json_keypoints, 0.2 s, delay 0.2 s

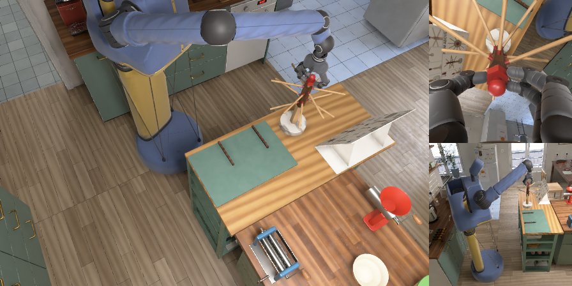R 847 200 1262, -2 15 -99, -100 5 3, 32, tips 0 -34 161, 15 20 159, -15 21 159. Base. Camera 1076 -909 2419, -28 42 -86, 80 60 3
{"arm": {"points": [849.0, 181.8, 1380.8, 872.4, 198.8, 1261.5, 820.6, 201.3, 1262.9], "thumb": [0.0, -34.0, 160.7], "index": [15.2, 20.4, 159.0], "middle": [-15.2, 20.5, 159.0]}, "base": [0.0, 0.0, 0.000]}

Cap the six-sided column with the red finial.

{"arm": {"points": [849.1, 180.8, 1375.6, 865.1, 198.3, 1256.5, 828.2, 200.0, 1257.6], "thumb": [0.0, -24.0, 157.6], "index": [15.2, 10.5, 153.3], "middle": [-15.2, 13.0, 155.1]}}
